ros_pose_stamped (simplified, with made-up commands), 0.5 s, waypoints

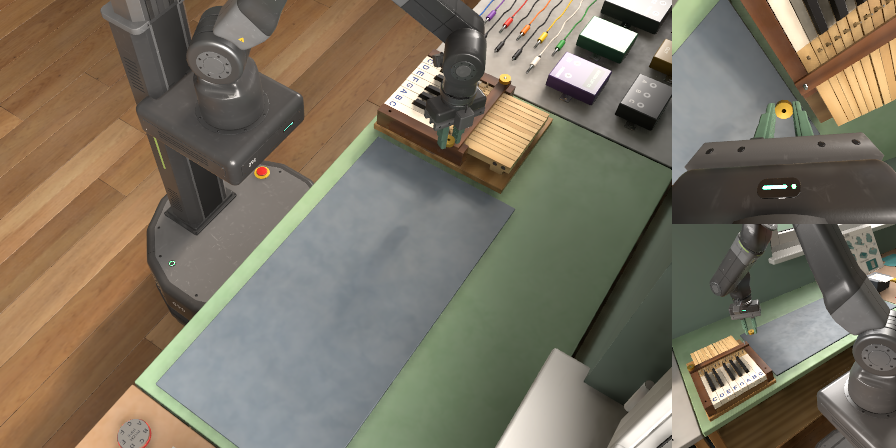R 525 157 120, 0 -1 -100, 49 87 0, 23. Base. Camera 918 -766 1258, -33 45 -83, 81 59 -1
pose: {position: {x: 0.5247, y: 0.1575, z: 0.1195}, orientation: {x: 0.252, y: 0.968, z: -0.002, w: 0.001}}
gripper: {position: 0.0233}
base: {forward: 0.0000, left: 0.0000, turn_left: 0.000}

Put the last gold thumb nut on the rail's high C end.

pose: {position: {x: 0.5255, y: 0.2000, z: 0.1109}, orientation: {x: 0.249, y: 0.968, z: 0.001, w: -0.002}}
gripper: {position: 0.0003}
